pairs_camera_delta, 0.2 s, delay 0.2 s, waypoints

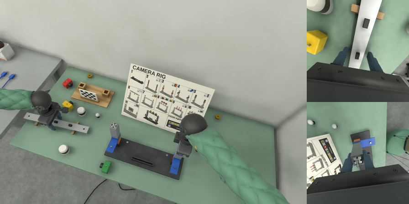R 117 196 824, -7 55 83, -29 79 -55, 29. L -502 108 1030, -8 55 83, -22 81 -55, 58. Base. Camera 978, 8 -55 -83

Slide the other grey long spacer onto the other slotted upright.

R: position x=+0 y=+0 z=+0 grip=+15 | L: position x=+0 y=-1 z=+0 grip=-34 | base forward=+0 left=+0 turn_left=+0.0
